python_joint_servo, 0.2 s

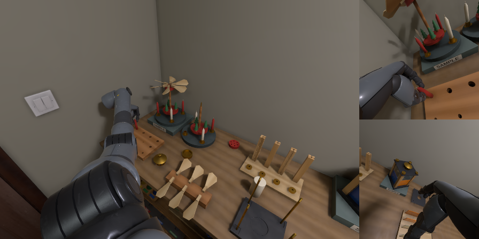R joints 64 93 -49 109 -98 67 -142, 549 -256 1149, 0 0 -100, 100 0 0, 96, tips 17 -13 122, 29 106 123, 6 107 125, -18 107 121. L joints 20 52 64 43 26 -67 -39, 341 847 905, 3 1 -100, -84 -53 -3, 2, tips 17 -32 124, 24 -57 125, 6 -43 74, -13 -40 66. Torso joints 701. Base. Head 54 36. Camera 102 71 1471, 48 65 -59, 81 -59 0
right.servo_j([1.122, 1.621, -0.858, 1.910, -1.704, 1.174, -2.486])
right.gripper.move(0.096)
right.move_thumb(0.017, -0.013, 0.122)
right.move_index(0.029, 0.106, 0.123)
right.move_middle(0.006, 0.107, 0.125)
right.move_ring(-0.018, 0.107, 0.121)
left.servo_j([0.341, 0.908, 1.115, 0.743, 0.462, -1.170, -0.683])
left.gripper.move(0.002)
left.move_thumb(0.017, -0.032, 0.124)
left.move_index(0.024, -0.057, 0.125)
left.move_middle(0.006, -0.043, 0.074)
left.move_ring(-0.013, -0.040, 0.066)
torso.move(0.701)
base.move(0.000, 0.000, 0.000)
head.move(0.941, 0.628)

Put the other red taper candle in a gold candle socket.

right.servo_j([1.121, 1.622, -0.858, 1.910, -1.703, 1.173, -2.486])
left.servo_j([0.341, 0.906, 1.117, 0.775, 0.456, -1.197, -0.669])
left.gripper.move(0.000)
left.move_thumb(0.018, -0.040, 0.122)
left.move_index(0.023, -0.050, 0.123)
left.move_middle(0.006, -0.043, 0.072)
left.move_ring(-0.013, -0.040, 0.064)
head.move(0.940, 0.629)
